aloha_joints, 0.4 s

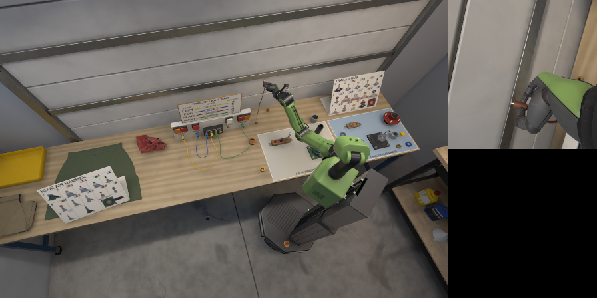R joints 45 22 100 -79 134, 710 -346 395, 98 18 -2, 14 -82 -56, 4, tips 18 31 107, 19 54 109, 7 45 62, -10 44 56. Torso joints 670. Base. Camera 195 679 1600, 30 -35 -89, -77 -64 0
[0.786, 0.380, 1.745, -1.371, 2.335, 0.04, 0.018, 0.031, 0.107, 0.019, 0.054, 0.109, 0.007, 0.045, 0.062, -0.010, 0.044, 0.056, 0.670, 0.000, 0.000, 0.000]

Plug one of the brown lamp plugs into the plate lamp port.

[0.922, 0.356, 1.762, -1.363, 2.680, 0.00, 0.018, 0.034, 0.104, 0.021, 0.043, 0.101, 0.007, 0.045, 0.062, -0.010, 0.044, 0.055, 0.670, 0.000, 0.000, 0.000]
